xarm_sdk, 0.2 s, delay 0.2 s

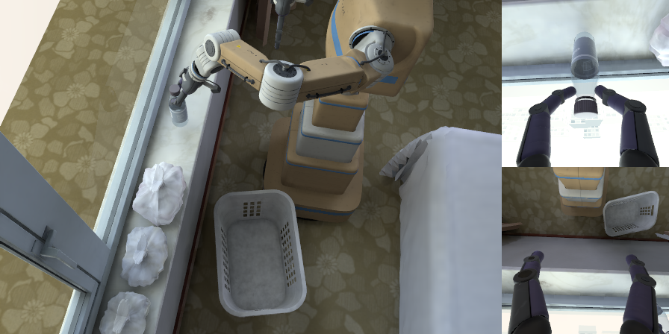R 282 35 1161, 0 0 -100, 0 100 0, 126, tips 0 -74 146, 0 74 147. L 562 327 1118, 50 -1 -86, 2 100 0, 29, tips 0 23 146, 0 -22 146. Camera 261 1077 2261, 3 -43 -90, -99 -16 4
right.set_servo_cartesian([281.5, 35.1, 1160.9, -179.9, -0.2, -180.0])
right.set_gripper_position(850)
right.move_thumb(0.0, -74.4, 146.1)
right.move_index(0.0, 73.6, 146.7)
left.set_servo_cartesian([562.4, 326.9, 1118.3, 180.0, 30.2, 179.1])
left.set_gripper_position(193)
left.move_thumb(0.0, 22.9, 145.6)
left.move_index(0.0, -22.3, 146.0)

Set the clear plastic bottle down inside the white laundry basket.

right.set_servo_cartesian([281.5, 35.3, 1160.6, -180.0, -0.1, -180.0])
left.set_servo_cartesian([463.9, 338.5, 1122.3, 180.3, 29.8, 181.0])
left.set_gripper_position(93)
left.move_thumb(0.0, 8.3, 140.4)
left.move_index(0.0, -1.1, 138.2)
